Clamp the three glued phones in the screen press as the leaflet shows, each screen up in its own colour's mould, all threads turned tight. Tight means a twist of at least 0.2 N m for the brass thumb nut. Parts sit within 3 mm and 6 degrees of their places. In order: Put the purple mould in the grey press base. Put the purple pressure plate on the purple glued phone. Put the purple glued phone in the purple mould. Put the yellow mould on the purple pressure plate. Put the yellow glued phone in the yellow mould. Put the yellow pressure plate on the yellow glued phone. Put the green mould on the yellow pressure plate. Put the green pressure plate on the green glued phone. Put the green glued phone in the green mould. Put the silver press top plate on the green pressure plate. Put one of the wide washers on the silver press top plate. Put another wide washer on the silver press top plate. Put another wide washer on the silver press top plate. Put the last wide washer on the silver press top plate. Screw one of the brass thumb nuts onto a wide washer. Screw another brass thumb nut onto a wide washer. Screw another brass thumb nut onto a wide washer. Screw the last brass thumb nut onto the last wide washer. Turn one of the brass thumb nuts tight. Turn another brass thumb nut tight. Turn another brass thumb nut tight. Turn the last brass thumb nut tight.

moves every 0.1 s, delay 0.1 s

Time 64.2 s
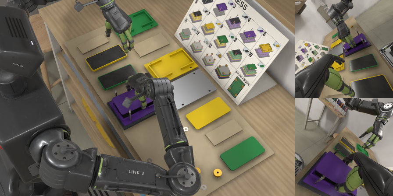C555 R490786454497599511450489586071t515503624i523589625m506589625r490543556l478542551e520749356 L471770505500600500428500570092t515507625i524400626m506399625r490460565l479461560e385741532

R500499498 L500499498
hold
hold
R499501498501499499500
R498504498502499498500
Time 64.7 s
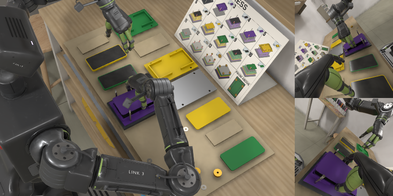C555 R490786453497599511449489586071t515503624i523589625m506589625r490543556l478542551e520749356 L471770505500600500428500570092t515507625i524400626m506399625r490460565l479461560e385741532

R498506499
R499507499
R501504498
R504501498
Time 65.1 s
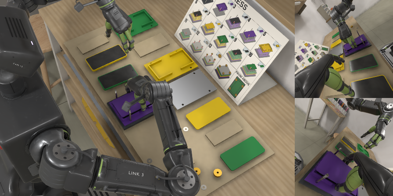C555 R490789453499599512449489585071t515503624i523589625m506589625r490543556l478542551e519750355 L471770505500600500428500570092t515507625i524400626m506399625r490460565l479461560e385741532

R505499498
R504499498
R502501498498500497500
R501503499496501494500
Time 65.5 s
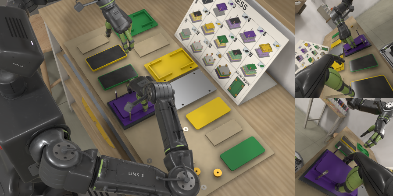C555 R491789453499599512449489585071t515503624i523589625m506589625r490543556l478542551e519751355 L471770505500600500428500570092t515507625i524400626m506399625r490460565l479461560e385741532

R500503500496501494500t501524499i499487500m499488499
R499502500497500495500
R499501500498500496500
R498500499t501525499m500488499
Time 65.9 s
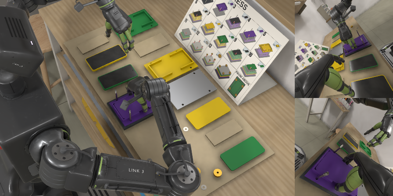C555 R491790453507600507448498586071t516504624i524589625m506589625r490543556l478542551e520749358 L471770505500600500428500570092t515507625i524400626m506399625r490460565l479461560e385741532

R498500499t501526498i499486500
R499500499t501527498m500487499
Rt501528498
hold
Rm500487498
hold
